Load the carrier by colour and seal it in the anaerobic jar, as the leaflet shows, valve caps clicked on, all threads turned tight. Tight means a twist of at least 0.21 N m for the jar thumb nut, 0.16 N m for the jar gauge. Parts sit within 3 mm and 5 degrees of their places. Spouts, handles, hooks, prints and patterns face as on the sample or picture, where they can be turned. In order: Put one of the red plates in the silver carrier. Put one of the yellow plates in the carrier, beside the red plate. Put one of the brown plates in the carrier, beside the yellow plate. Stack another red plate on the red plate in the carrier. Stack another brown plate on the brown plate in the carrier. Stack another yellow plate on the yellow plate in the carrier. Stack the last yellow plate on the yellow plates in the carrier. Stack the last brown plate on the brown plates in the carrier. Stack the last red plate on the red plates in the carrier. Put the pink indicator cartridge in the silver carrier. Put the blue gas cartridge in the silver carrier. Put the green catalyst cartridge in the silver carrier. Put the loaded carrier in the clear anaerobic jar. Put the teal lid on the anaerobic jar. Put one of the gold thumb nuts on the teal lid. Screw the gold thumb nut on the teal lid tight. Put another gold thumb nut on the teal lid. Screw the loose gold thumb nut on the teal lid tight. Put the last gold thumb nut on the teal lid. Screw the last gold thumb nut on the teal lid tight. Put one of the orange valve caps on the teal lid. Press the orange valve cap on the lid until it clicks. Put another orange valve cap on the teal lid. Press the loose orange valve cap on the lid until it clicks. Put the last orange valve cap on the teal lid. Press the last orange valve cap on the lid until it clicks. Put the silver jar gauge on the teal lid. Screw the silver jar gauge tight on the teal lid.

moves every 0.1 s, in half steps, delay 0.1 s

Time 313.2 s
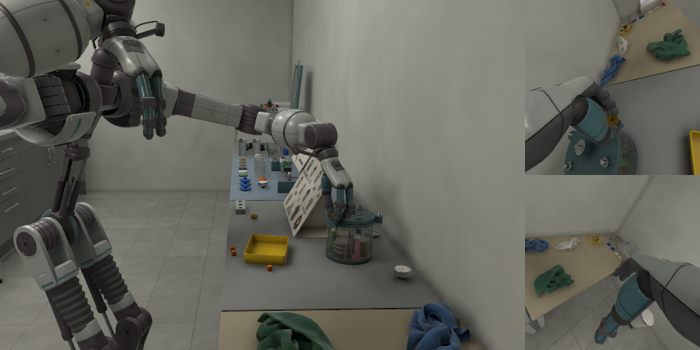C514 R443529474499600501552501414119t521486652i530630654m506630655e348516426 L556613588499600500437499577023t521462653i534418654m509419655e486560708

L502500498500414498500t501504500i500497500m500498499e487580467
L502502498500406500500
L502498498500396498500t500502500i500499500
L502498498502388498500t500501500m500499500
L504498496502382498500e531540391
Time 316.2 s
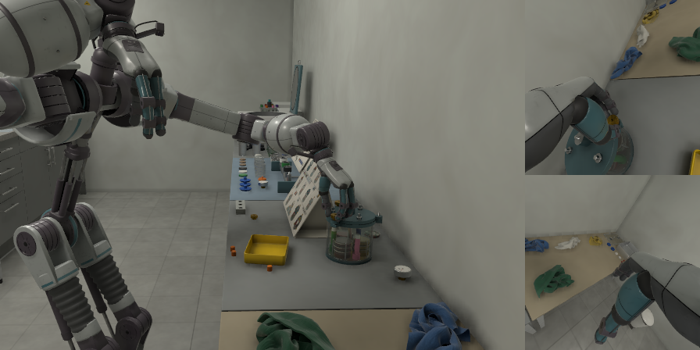C514 R443529474499600501552501414119t521486652i530630654m506630655e348516426 L557613588499600500418499558023t524462653i534418654m509418654e484570705

L500498498500400498500
L500500496502392498500t499502500i500501500
L502500494504384500500t498503501m500501501
L504498496504382500500t498499500i500499500m500501500e534536377
L502500496504396500500t499494499i500501500m500503499
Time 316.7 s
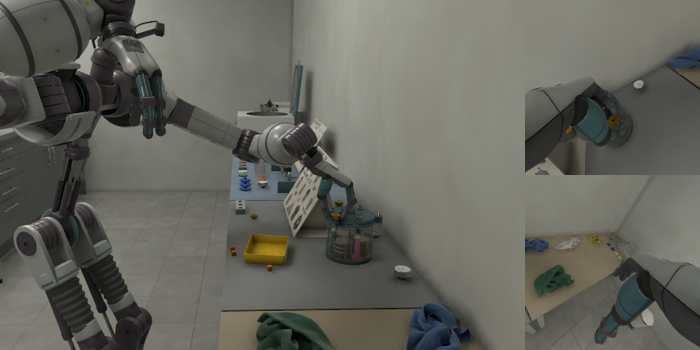C514 R443529474499600500552501414119t521486652i530630654m506630655e348515426 L557613587499600498406499466026t522465653i534418654m509418655e489581684

L500500496504424500500t499500500i500499501m500501500e528496419
L500500496504448500500i500503500m500503500e541438461
L502498502504482500500t501501500i500501500m500499500e545402506
L500500504504522502500t501494499i500502499m500502499e523422540
L498500504502562502500t502487497i499504499m500504498
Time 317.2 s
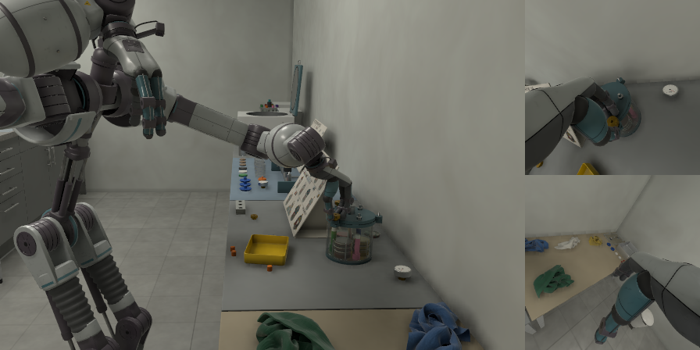C514 R443529474499600501552501414119t521486652i530630654m506630655e348516426 L557613587501600500422501437025t521465653i534420654m509420654e496569677

L498500502500592502500t501484496i499506499m499506498
L498500506500610502500i499505499
L498500506498616500500m500505499
L498500506498612500500t498487497
L500500504498604500500i500504499
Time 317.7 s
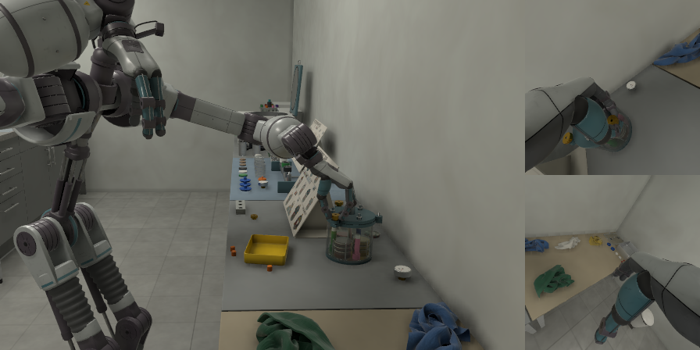C514 R443529474499600501552501415119t521486652i530630654m506630655e348516426 L557613587500600501402499522018t524460652i533421654m509422653e490563700

L500500504498596500500i499506499e480470556
L500500504496586502500t497490497i499505499
L502500504496580502500t497492498i499504499m500504499
L502500502498576500500t497495498i500502499m500503499
L502500502498570500500t497497499
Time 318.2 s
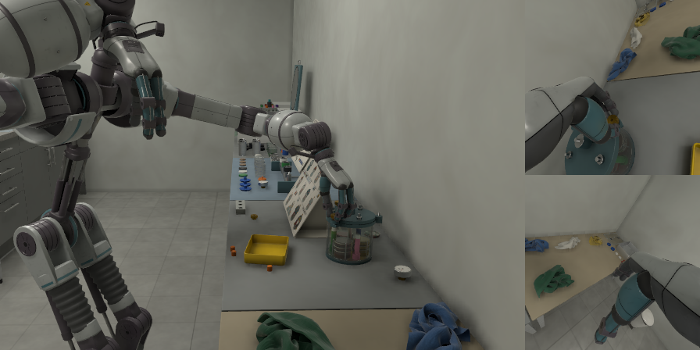C514 R443529474499600501552501414119t521486652i530630654m506630655e348516426 L557613588500600501444499583018t523460653i533421654m509421654e487557708

L500500502498564500500m500502499
L500500500498528500500t500499500i500501500m500501500
L500500500498482502500t501500500e497492506
L498500500500446502500t502500500i500499500m500499500e489510511
L498500498500430500500t501501500e482548501
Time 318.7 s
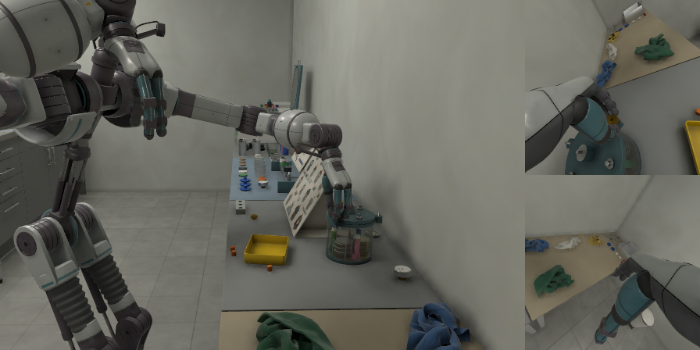C514 R443529474499600500552501414119t521486652i530630654m506630655e348515426 L557613588499600500451500587020t522461653i534420654m509420654e487557708

L498502496500424498500t501501500i499499500m500499500e479582486
L502500498500416498500t501502500i499498500m500499500e481588469
L502500500500408500500t501503500i499497500m500498500
L500500498500400500500i500498500
L502498496502392498500t500502500
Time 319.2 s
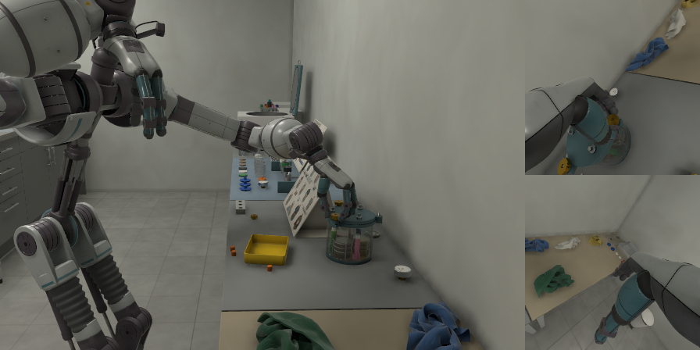C514 R443529474499600500552501414119t521486652i530630654m506630655e348515426 L557613588498600499404499529027t523464653i533417654m509417654e485574700

L502500496504384498500t499500500i500502500m500502500
L502500494504382500500t499501500i500502500m500502500e532538377
L502500496504392500500t498501500m500502500
L502500496504420500500i500504500m500504500e527502414
L500500496504446500500t499497500i500501500m500501500e541446457
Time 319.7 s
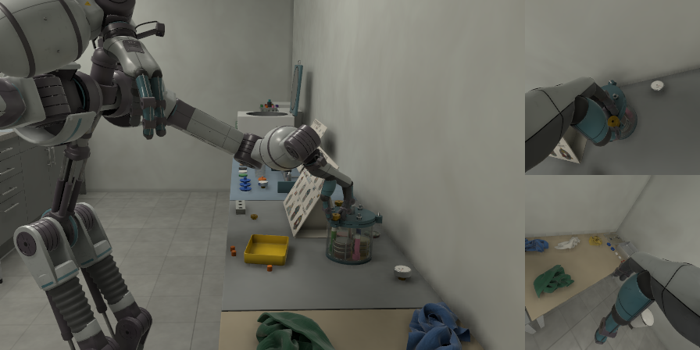C514 R443529474499600500552501414119t521486652i530630654m506630655e348516426 L557613587500600498417499445026t522465653i533419654m509419654e490583679

L500496500504466500500t501491498i500502499m500503498e543418488
L500498504t501485497i500505499m500505498
Lt501484496i499506499m500506498
L500500502500500502500
Lm499505499
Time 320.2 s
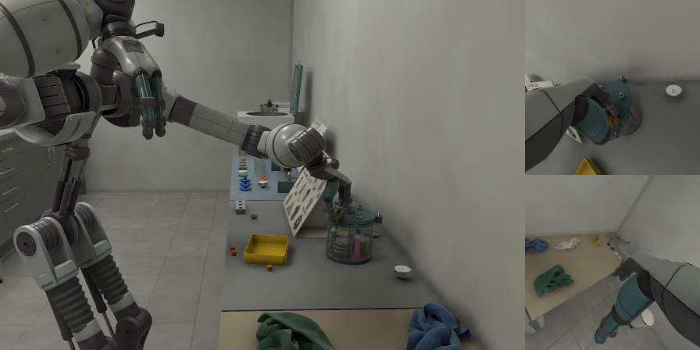C514 R443529474499600501552501414119t521486652i530630654m506630655e348516426 L557613587500600500430500429019t522462653i533422654m509423653e496572673

L502502502500512500500t501487497
L500502500500534500500t501488497i500503499m500504499e497484536
L498502500500564500500t501489497m500503499
L498502500500594502500t500491497i500502499m500502499
L498502500500614502500t500492498m500502499e469468613
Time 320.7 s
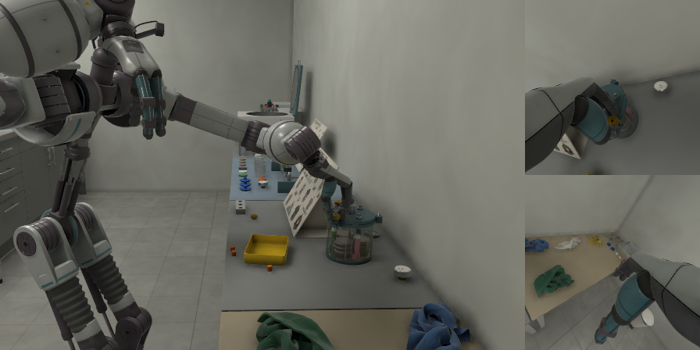C514 R443529474499600501552501415119t521486652i530630654m506630655e348516426 L557613587500600500412500453019t522462653i533422654m509423654e496569680

L498502500498620500500t499494498m500502499
L496502500498614500500t500491498i500504499m500503499e464464599
L496502500496604500500t500488497i499505499m500504499e472460579
L498500500496596500500t500487496m500506498e483458558
L498502500496586502500t500488497i499506499
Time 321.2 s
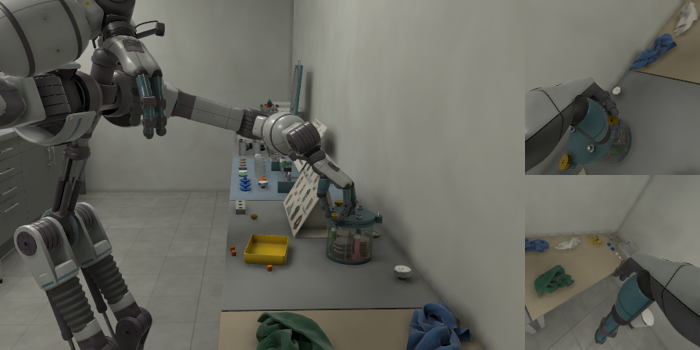C514 R443529474499600501552501414119t521486652i530630654m506630655e348516426 L557613587500600501415499553019t522461653i533421654m508422654e488558706

L498502500498580502500
L500500500498576500500t500490497
L500502498498570500500t500491498m500505499
L498502498498562502500t500492498i499504499m500504499
L498500498498526502500t500496499i500502499m500502499e505496494
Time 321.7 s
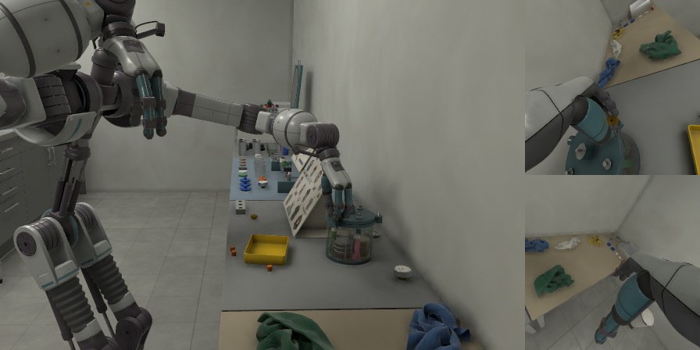C514 R443529474499600500552501414119t521486652i530630654m506630655e348516426 L557613587500600501460500591019t522461653i533422654m508422654e488555708

L498502498498482502500t500499500i500499500m500500499
L498500498500446500500t501500500m500499500e487512513
L496500498500430500500i500498500m500499500e482548503
L498500498500424500500t501500499i500498500m500499500e479576490
L500504498500416500500t500502499i500497500m500499499e482588473
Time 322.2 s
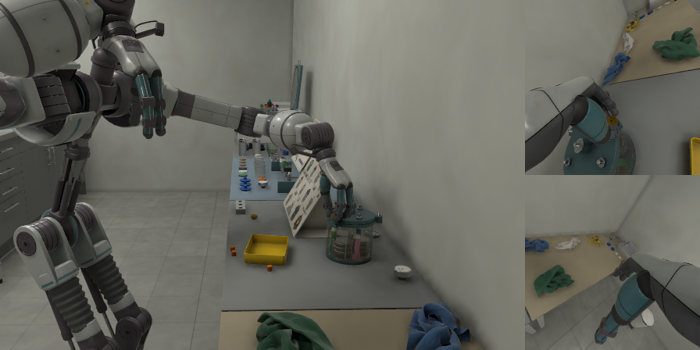C514 R443529474499600501552501414119t521486652i530630654m506630655e348516426 L556613587499600500436499577022t522462653i533421654m509419654e487558708

L502500500500408498500t500503500i500497500m500500499
L502500498500400498500
L504496498502390498500
L504498496502384498500i500501500m501500501
L504496496504380498500t500498500i500500501m500499501e530540381
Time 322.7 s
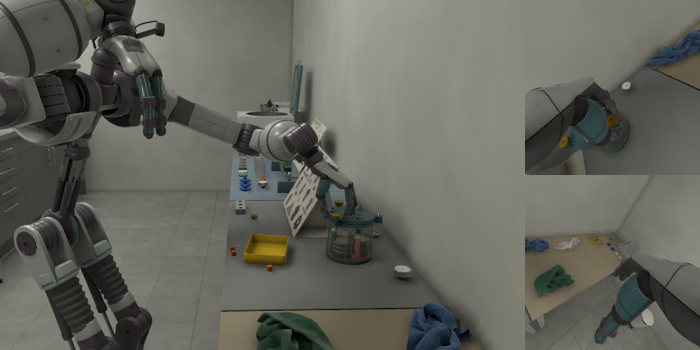C514 R443529474499600500552501414119t521486652i530630654m506630655e348515426 L556613587498600498400498491027t522465653i533418654m509418653e488577691

L504498498504388498500t500494499i500502500m500501500
L502498498504416498500t501489498i500504499m500504499e523512408
L502500498504444498500t501486497i499507498m500507498e532468449
L502498500504470498500e542420493
L502498504502508498500i499505499m500507498e529420530
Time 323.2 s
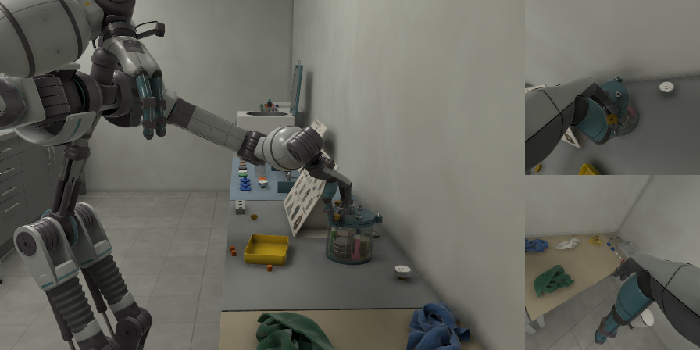C514 R443529474499600500552501414119t521486652i530630654m506630655e348516426 L557614586500600499426499433018t521458652i533421654m509418654e495574674

L502496504500548500500t501490497m500508498
L500498504500582500500t501489497i500505499
L498498504500604500500
L498498502498614498500
L500498502496614500500
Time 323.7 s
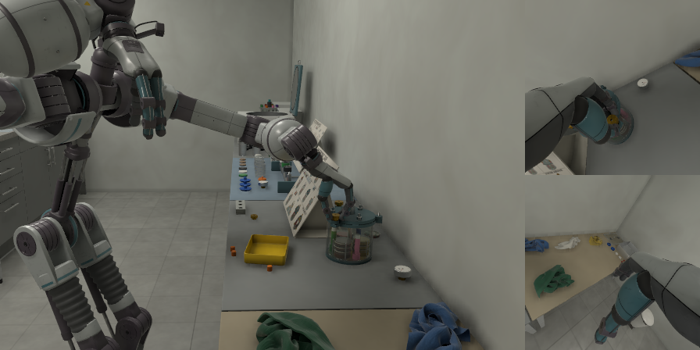C514 R443529474499600501552501415119t521486652i530630654m506630655e348516426 L556613587499600501400499497018t522459652i534422654m509419654e492564694

L500498502496606500500
L500498502496596498500e477470560
L500498500496588498500t500490497i499504499m499506498
L500498500496580500500t500491497i499503499
L502498500496574500500
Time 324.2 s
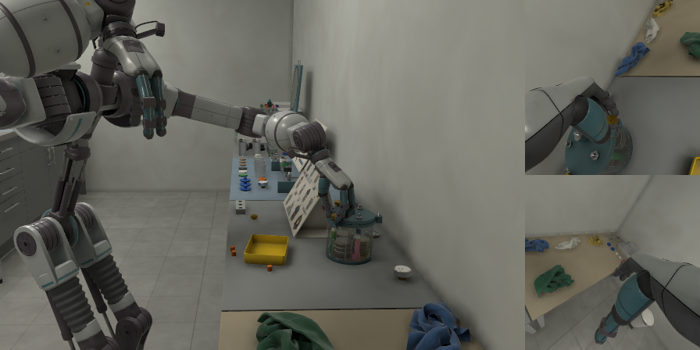C514 R443529474499600501552501414119t521486652i530630654m506630655e348516426 L556613587500600501431499573018t522459652i533422654m508419654e487558708

L502498500498570500500
L500498498498566500500
L500498498498540500500t500494499i500502500m500503499
L500498498498494502500t500499500i500501500m500501500e500492502
L498498498500454502500t500500499i500499500m500499500e493502509
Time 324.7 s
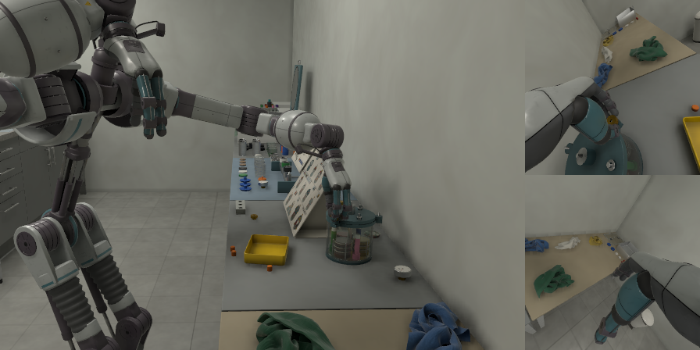C514 R443529474499600500552501415119t521486652i530630654m506630655e348516426 L557613588500600500467500594019t522460653i533422654m508420654e488557707

L498498496500432500500t500500499i500498500m500499500e484536505
L498502496500424500500t500500499i500498500m500498500e479574492
L500502498500418498500t500501500i500498500e480592474
L502500500502410498500m500498500
L502500498502402498500
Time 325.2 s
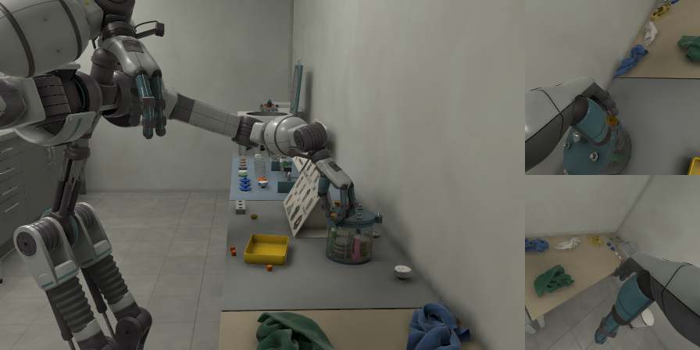C514 R443529474499600500552501414119t521486652i530630654m506630655e348516426 L556613587499600499414499550023t522462652i533420654m508417654e484571703

L502498498502392498500t501501500m500499500
L502500498502384498500t500503501i500499501m501502500
L502500498502382500500t500500501m501501500
L504500498504386500500t500496500i500501500m500503499e528534377
L502500498504410500500t501489498i500505499m500505499e526512402
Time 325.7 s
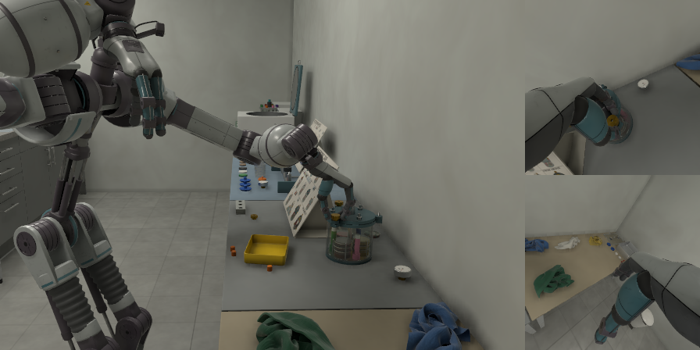C514 R443529474499600500552501414119t521486652i530630654m506630655e348516426 L557613587499600497410498456024t522463653i533419655m509418654e489582680

L500498498504438498500t501486496i499507498m500507498e536462445
L500498500504464498500m500507498e545412488
L500498504504504498500i499506498m499508497e534410527
L500498504502544500500e509440557
L498498504500580502500t501489497
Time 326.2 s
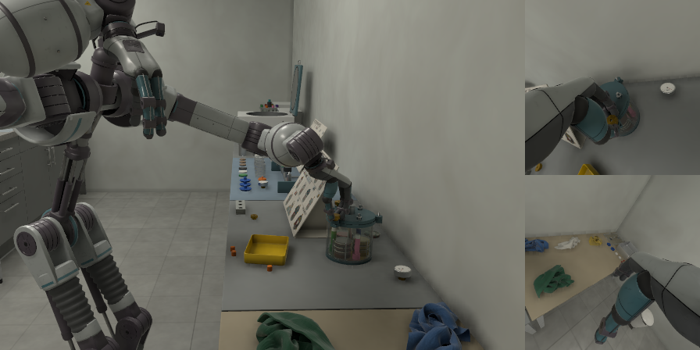C514 R443529474499600501552501414119t521486652i530630654m506630655e348516426 L557614586500600500418500443017t522459652i533422654m508420654e496568679

L498498504500602500500m500506498e468482603
L498498504500614500500
L498498504498616500500
L500498502496606500500e469466585
L500498502496596498500
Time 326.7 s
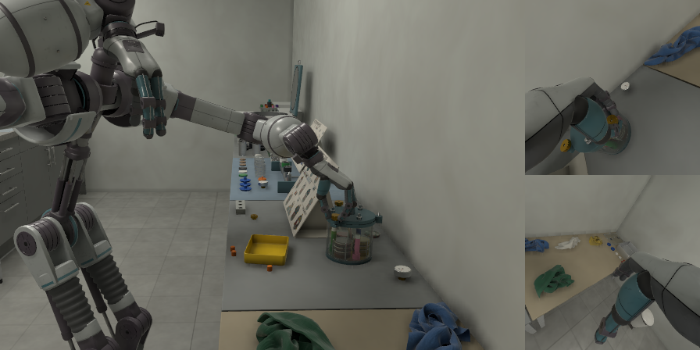C514 R443529474499600501552501415119t521486652i530630654m506630655e348516426 L556614587499600501406498533017t522459652i533422654m508420654e489562702

L500498502496588498500
L500498502498582500500
L502498500498576500500
L502498500498572500500
L500498500498566500500
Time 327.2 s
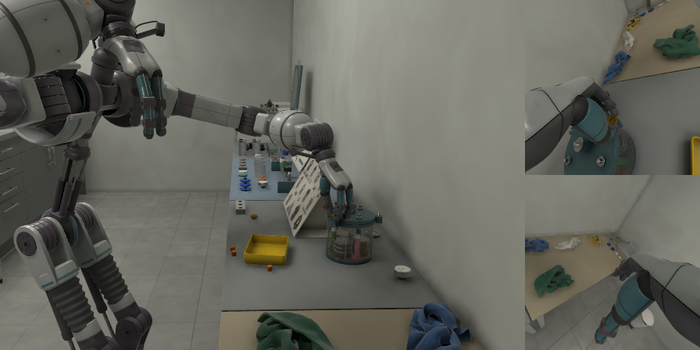C514 R443529474499600500552501414119t521486652i530630654m506630655e348516426 L557613588500600501451499587017t522459652i533423653m508421654e487557708

L500498498498544502500t500493499i500502500m500504499e509496487
L500498498498498502500t500499500i500501500m500501500
L498498498500458500500t500500499i500499500m500499500e493502511
L498500498500434500500t500500499e483536507
L498500496500424500500i500498500m500499500e479570494
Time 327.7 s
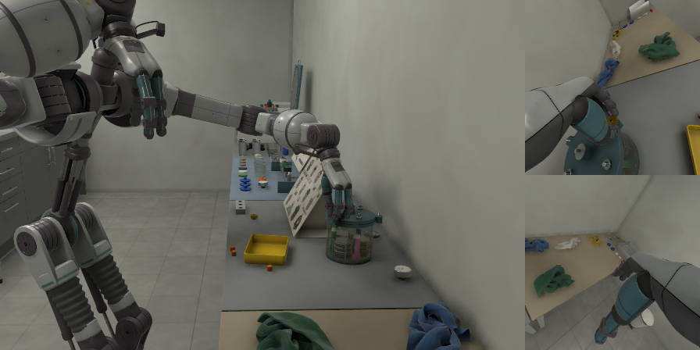C514 R443529474499600500552501414119t521486652i530630654m506630655e348515426 L556613587499600500445499583021t521462652i533422654m508419654e487559707

L500500498500418500500t501500500m500499500e480590476
L502500500500410498500t501501500i500498500m500498500
L502500500502402498500i500499500m500498499
L502500498502392498500i499500500
L502500498502384498500t499503501i500498501m501501500
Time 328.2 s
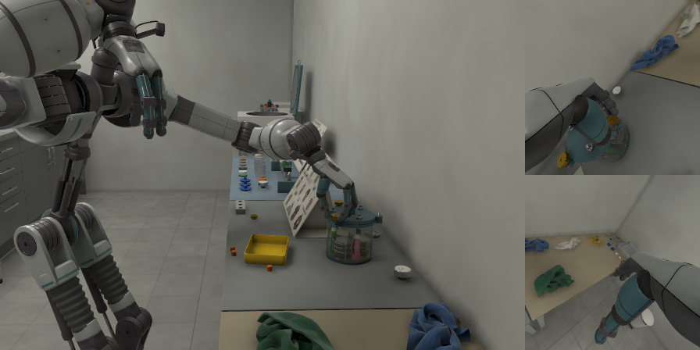C514 R443529474499600500552501414119t521486652i530630654m506630655e348516426 L556613587498600499404499528024t522463652i534420654m508417654e485573701

L504498498502382498500t499500500m501500500
L504498498504384498500t500496499i500501500m500502500
L502500498504406500500t501490498i500504499m500504499e524518396
L500500498504434500500t500502501i500501500m500500501e535466441
L500498502504456498500i500498500e547418480
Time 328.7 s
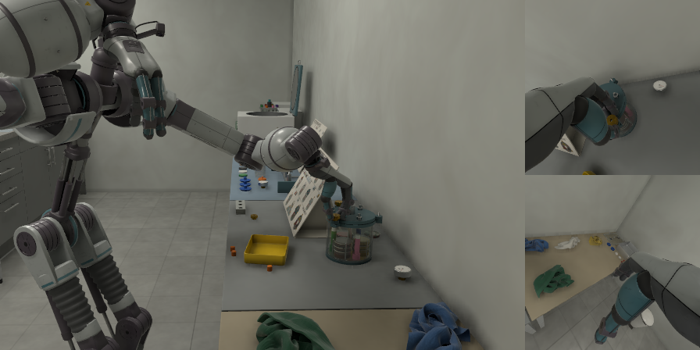C514 R443529474499600500552501414119t521486652i530630654m506630655e348516426 L557613586499600498420498441021t521460652i533420654m509419654e490583676

L500498504504474498500t501499500i500501500m500501500e536430495
Lt501491497i499505499m500505498
L500500502t501486496i499508498m500507497
hold
L502498502500506500500
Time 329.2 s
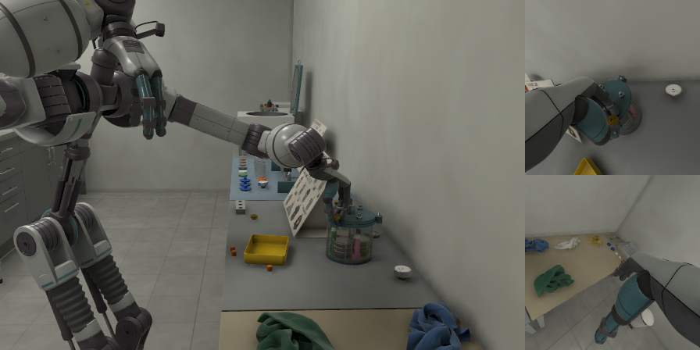C514 R443529474499600500552501414119t521486652i530630654m506630655e348516426 L557613587500600500430500429019t522461652i533421654m509421653e497572673

L502496502500526500500t501488497m499504499
L500496504500552500500
L500496504500582500500e483470590
L500496504500604500500
L500496504498616500500t501487497e465460615
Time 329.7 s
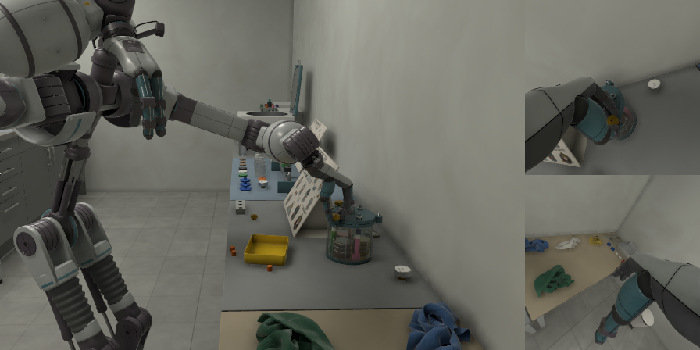C514 R443529474499600501552501415119t521486652i530630654m506630655e348516426 L557613587499600501403500474019t522461652i533421654m508422653e494567688

L498498504498616500500
L500496504498606498500e469464587
L500498504496596500500t500487496i499508498m500504499e479458566
L500498502496586500500
L500498502496580500500
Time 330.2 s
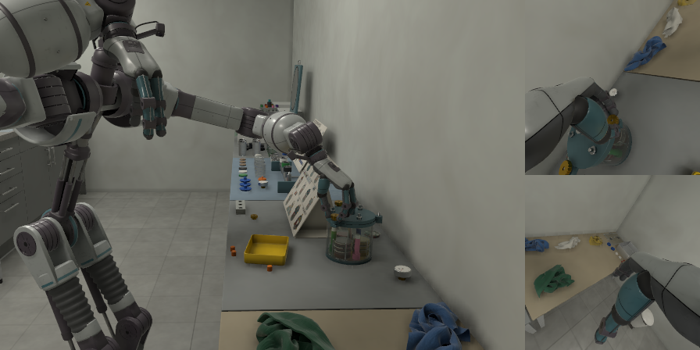C514 R443529474499600501552501414119t521486652i530630654m506630655e348516426 L557613588500600501420499560019t522460653i533421654m508421654e488557707

L500498502498576500500
L500498502498572502500t500489497i499507498e506484500
L500498500498568502500t500490497
L500496500498548500500t500493498i499505499m500503499
L500496498498504500500t500498500i500501500m500501500
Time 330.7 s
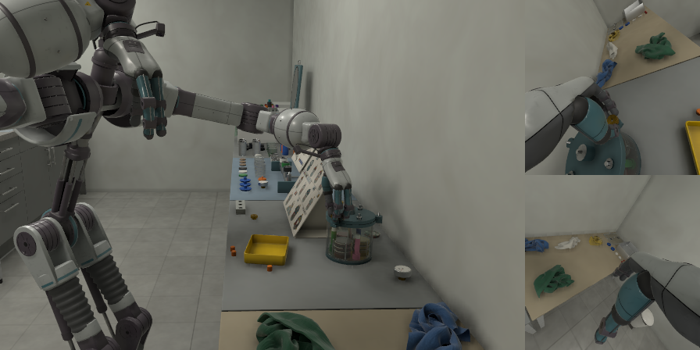C514 R443529474499600500552501414119t521486652i530630654m506630655e348516426 L557613588500600500467500594019t522460653i533421654m508421654e489555707

L498498498498462502500t501500500i500499500m500499500
L498498498500438502500t500500499e485526509
L498498498500428500500i500499500m500499500e480560498
L500502498500422498500t500501500i500498500e478586482
L500502498500414498500t500502500m500499499e487580467
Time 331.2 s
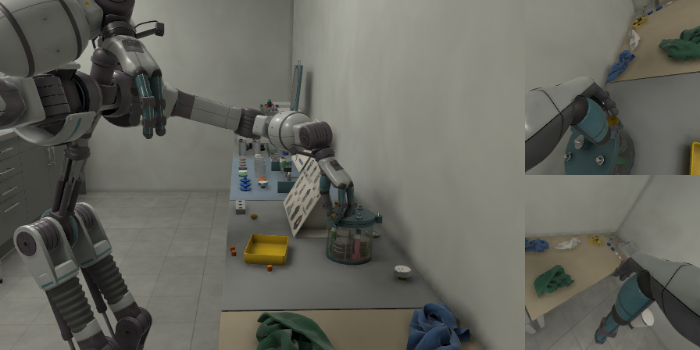C514 R443529474499600501552501414119t521486652i530630654m506630655e348515426 L557613587499600500425500567022t522461652i533419654m508418654e485564707

L500502500500406500500m500498499
L502498498502396500500t500502500m500499500
L502500496502388500500t499503501m501499501
L502500496502382498500t500502501m501499501e533538389
L502502498504382498500t500497500i500502500m500501500
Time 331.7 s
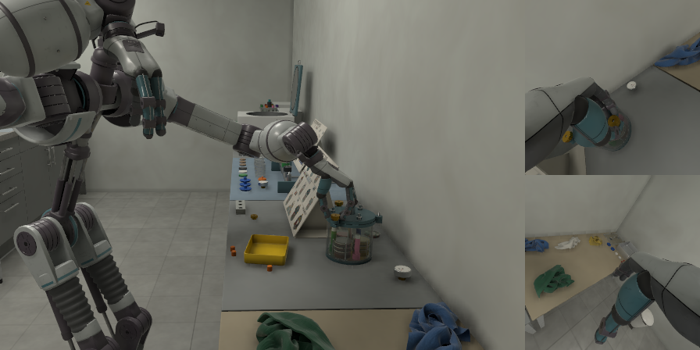C514 R443529474499600500552501414119t521486652i530630654m506630655e348515426 L557613587499600497402499480028t521465653i533418654m509417654e489577689

L500500498506404500500t500499500i500501500m500502500
L500500496504434502500t500501500i500504500m500505500e524498424
L500500498504454500500t501496500i500501500m500501500e539440467
L500498502504490500500t501490498i500503499m500503499e539412511
L500498504504530500500t501484496i499505498m500506497e518432545
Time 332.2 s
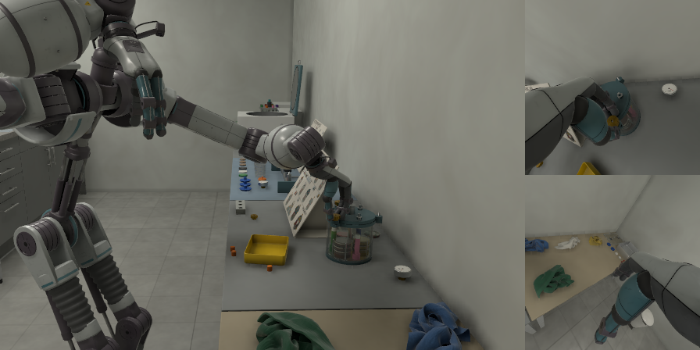C514 R443529474499600500552501414119t521486652i530630654m506630655e348516426 L557613587501600499426500433021t522462653i533421654m509420654e496571675

L500498502500570502500t501485496i499506499
L498500504500596502500
L498498504498612500500m500506498
L498500504498616500500t500488497m500505499
L498498504498610500500t500490497i500503499
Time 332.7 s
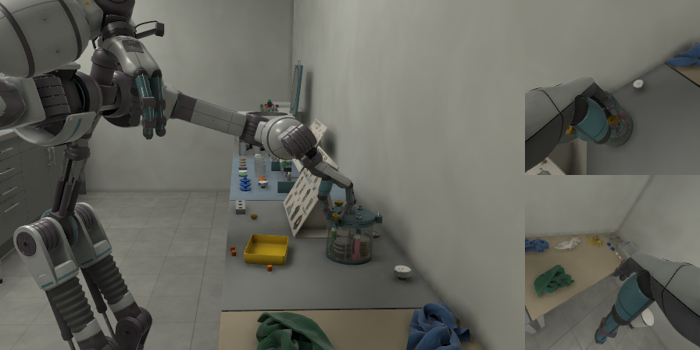C514 R443529474499600501552501415119t521486652i530630654m506630655e348516426 L557613587499600501400499507018t523460653i533422654m509420654e491563697

L500500504498602500500t499492498m499504499e470470573
L500500504496594500500t499494498i500502499m499503499
L500500504496584500500t499495499
L500500502496578500500t499496499m500503499
L500498502498576500500t499495498m500504498
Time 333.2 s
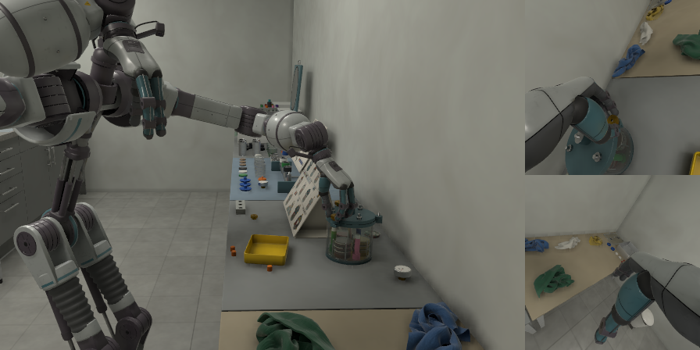C514 R443529474499600501552501414119t521486652i530630654m506630655e348516426 L557613588500600501435499576019t523460653i534421654m508420654e487557708

L500500502498570500500
L500500500498558500500t499496499m500504499
L500498500498518500500t500499500i500501500m500501500e506496496
L500498500500474500500t500500501i500499500m500500501
L498498500500442500500t501500500m500499500e487520511
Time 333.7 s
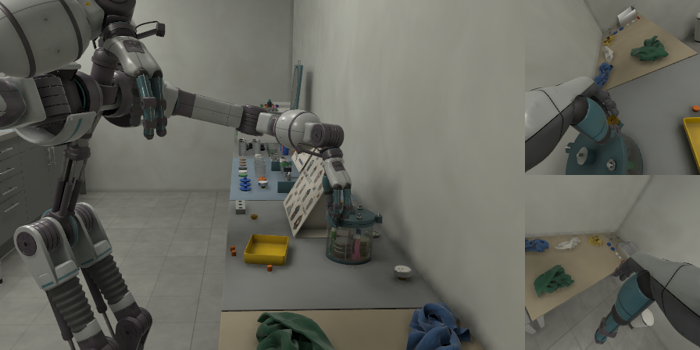C514 R443529474499600501552501415119t521486652i530630654m506630655e348516426 L557613588500600500459500591020t522460653i534421654m508419655e488556707

L498498496498428500500t500501500i500499500m500499500e480558500
L498502496498422500500t500501500i500499500m500498500e478586482
L502502498500414500500t500503500i500497500m500497500e485586465
L502500500502406500500i500497500
L502500498502398498500m500499500
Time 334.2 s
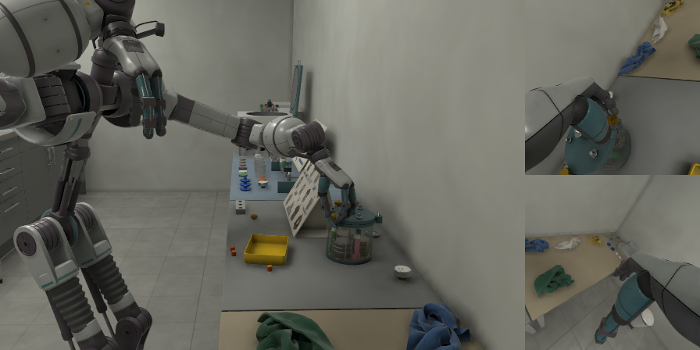C514 R443529474499600500552501414119t521486652i530630654m506630655e348516426 L557613588498600499413499549025t522463653i534418654m508416655e484570705

L502500496502390498500t500503500m500501500
L502500496502384500500t499501500i500502500m500503500e529540391
L502498496504382500500t499501500
L502500496504398500500t499497500m501503500
L498504496504428500500t499500500i500504500m501504500e528494423
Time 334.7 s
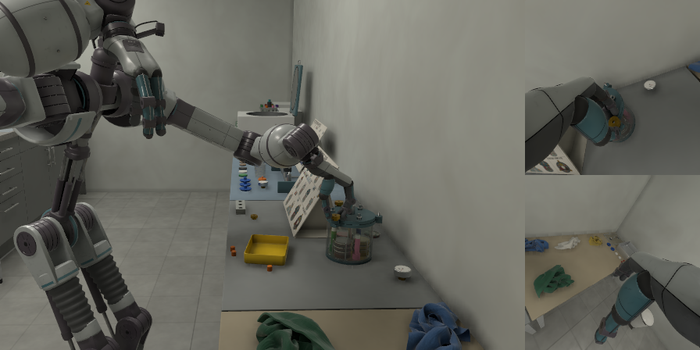C514 R443529474499600500552501414119t521486652i530630654m506630655e348515426 L557613587500600497414498448026t522465653i534419654m509419655e490583677

L500500498504450500500t500498499i499500500m500501499e546430468
L500496504504486500500t501493498i499502499m500503498e545400510
L500498504504526502500t501487497i499504499m499506498e522424542
L498500504502566502500t501485497i499506499m500507498
L498500504500594502500
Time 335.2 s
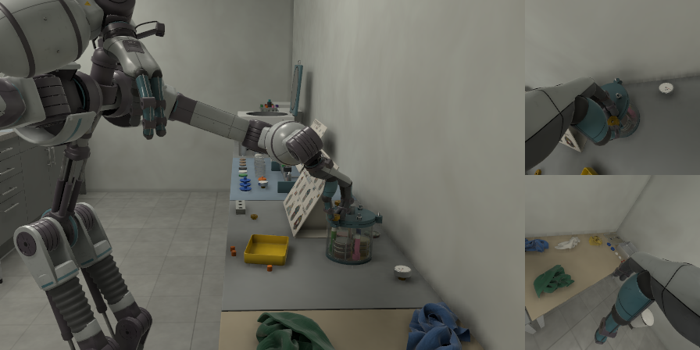C514 R443529474499600501552501414119t521486652i530630654m506630655e348516426 L557613587500600500414500449018t523461652i533422654m509422654e496567681

L498500504498610500500
L498500504498618500500
L498500504498614500500t498490497i500504499
L498500504498602500500t498492497i500504499m500505498
L500500502498594500500t497494498i500503499m500503499e478474552
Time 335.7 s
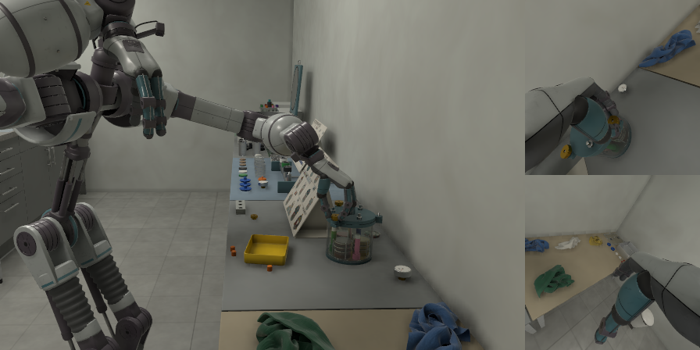C514 R443529474499600501552501414119t521486652i530630654m506630655e348516426 L557613587500600501409499540018t524460653i534422654m509422654e488561704

L500502502498586500500
L500500502496578500500m500505498
L500500502496574502500t498492498i499503499
L500500502498570500500t499491498i499504499m500506498
L500500500498562500500t499493498i499504499m500505498
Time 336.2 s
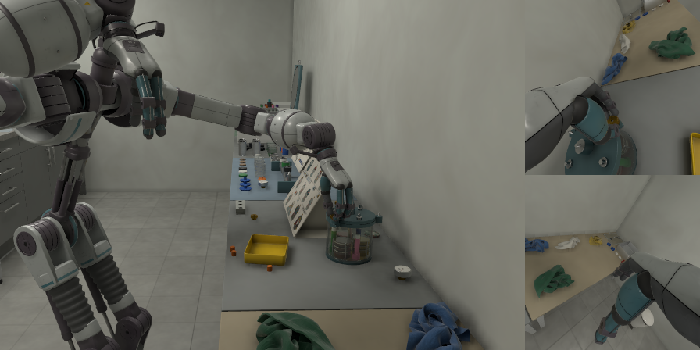C514 R443529474499600500552501414119t521486652i530630654m506630655e348516426 L557613588500600501455499589018t523460652i534422654m509421654e488557708

L500500498498524500500t499497499i500502499m500502499e505496494
L500500498498478500500t500501500i501500500m500499500
L498500500500444500500i500499500e487518511
L498500498500430500500t500501500i500498500m500499500e480556500
L500500496500424500500m500499500e479584484
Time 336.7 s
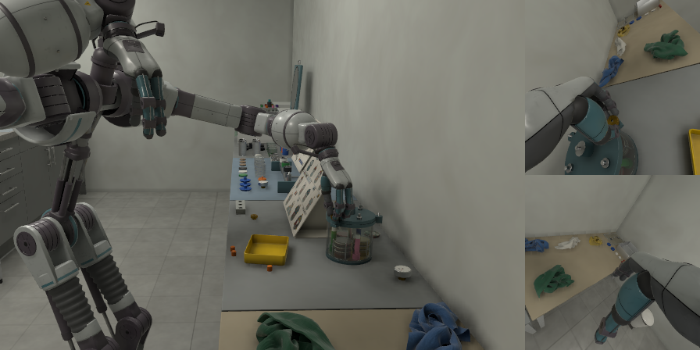C514 R443529474499600501552501414119t521486652i530630654m506630655e348515426 L556613588499600500439499579021t522462653i534421654m509419654e486561708

L502502498500416500500t500502500i500497500m500499500e483586469
L502502500500406500500m500499500
L500498498502398498500i500499501
L500498496502392498500t500502500
L502500496502386498500t499502500
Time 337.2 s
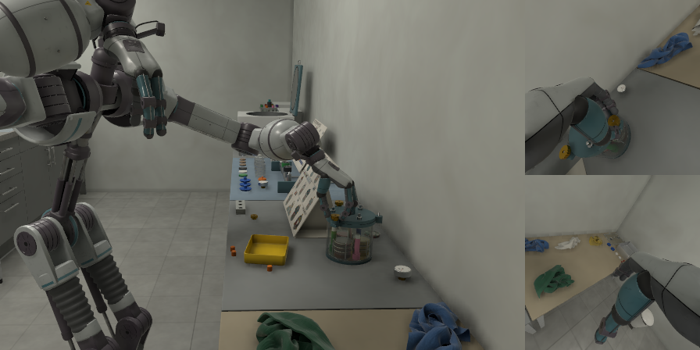C514 R443529474499600500552501414119t521486652i530630654m506630655e348515426 L557613588499600498400499507025t522464653i534418655m509418654e486577695

L502500496504382500500e532538377
L502500496504394500500t500498501i500503500m500502501
L500500496504424500500t500500501i500501500m500500501e529496417
L500500496504448502500t500495499i499503499m500502499e541438463
L500496502504468500500t501488497i499507499m500506498e543416488
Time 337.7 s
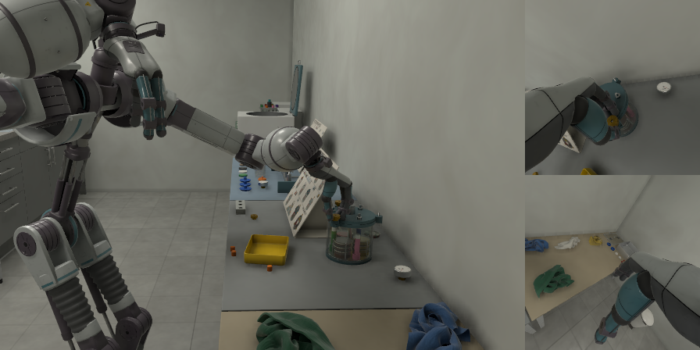C514 R443529474499600500552501414119t521486652i530630654m506630655e348516426 L557613586500600498425499434024t522464653i534420655m509419655e494578674

L500496506502484500500t501485496i499509498m500508497
L498504504502496502500t501486496
hold
Lt500488497i499504499m499504499
Lt499490497
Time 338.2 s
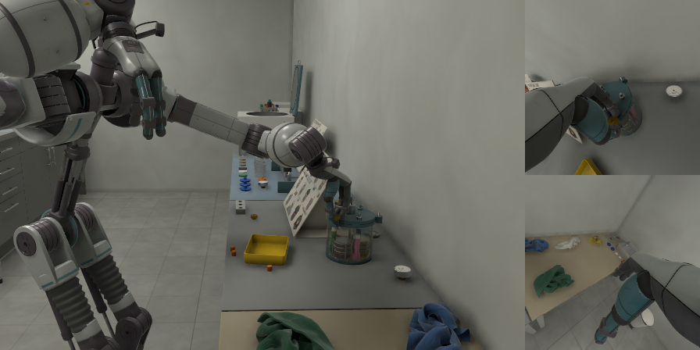C514 R443529474499600501552501414119t521486652i530630654m506630655e348516426 L557613587501600500430500429018t522461653i534424654m509422654e497572673

Lt499491498i499503499m500503499
L500504502500516502500t499492498
L500506500500538502500t499493498i500502499m500502499
L498506502500568500500e488476573
L498506502500596500500t499494499m500502500
L498506502500614500500t500492498i499503499
